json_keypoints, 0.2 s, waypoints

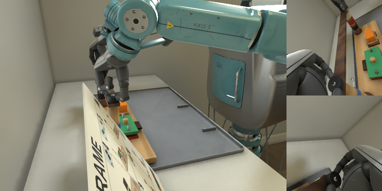R 651 -107 187, 1 0 -100, 47 -88 1, 13, tips 16 27 107, 18 66 108, 6 44 64. L 652 234 190, 1 0 -100, -53 85 0, 13, tips 17 -27 107, 17 -66 108, 6 -44 64. Base. Camera 708 698 384, -26 -89 -37, -96 28 -1
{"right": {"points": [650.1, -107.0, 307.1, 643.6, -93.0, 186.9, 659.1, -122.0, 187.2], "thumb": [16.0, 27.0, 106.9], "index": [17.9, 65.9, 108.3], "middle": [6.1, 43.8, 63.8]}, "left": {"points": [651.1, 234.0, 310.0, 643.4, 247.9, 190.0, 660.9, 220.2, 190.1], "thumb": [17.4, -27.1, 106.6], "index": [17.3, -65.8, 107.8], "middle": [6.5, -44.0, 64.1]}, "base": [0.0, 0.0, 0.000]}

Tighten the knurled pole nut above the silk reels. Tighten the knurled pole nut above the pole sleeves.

{"right": {"points": [652.1, -107.9, 306.6, 647.0, -99.1, 186.6, 657.2, -116.3, 186.6], "thumb": [16.6, 30.0, 105.9], "index": [18.0, 62.9, 106.8], "middle": [6.1, 44.8, 62.8]}, "left": {"points": [650.9, 233.7, 309.7, 646.0, 242.4, 189.7, 657.5, 226.0, 189.8], "thumb": [17.9, -30.1, 105.7], "index": [17.9, -62.8, 106.8], "middle": [6.5, -45.0, 62.5]}, "base": [0.0, 0.2, 0.000]}
